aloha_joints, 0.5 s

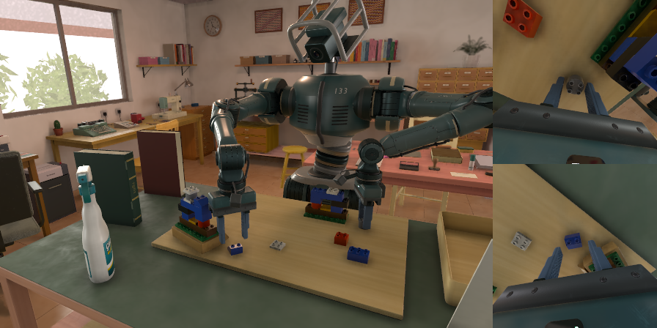R joints 89 7 -106 45 -79 78 -12, 609 -90 59, 1 0 -100, 75 -66 1, 50. L joints 99 51 -121 127 -100 68 9, 339 193 36, 0 0 -100, -93 -37 0, 41. Torso joints 490. Base. Camera 1236 281 474, -85 -44 -29, -46 89 -3
[1.726, 0.886, -2.105, 2.224, -1.751, 1.184, 0.157, 0.37, 1.554, 0.129, -1.853, 0.786, -1.385, 1.355, -0.210, 0.45, 0.490, 0.000, 0.000, 0.000]

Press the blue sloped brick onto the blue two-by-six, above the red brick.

[1.738, 0.890, -2.099, 2.230, -1.737, 1.194, 0.149, 0.00, 1.554, 0.129, -1.853, 0.788, -1.385, 1.355, -0.210, 0.45, 0.490, 0.000, 0.000, 0.000]
